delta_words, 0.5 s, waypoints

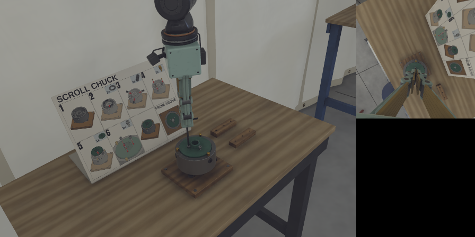R -19 526 779, 0 100 0, -13 0 99, 4. Camera 1597, -5 56 83, 100 8 0

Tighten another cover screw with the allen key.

R up 2 ccw 40 close 4
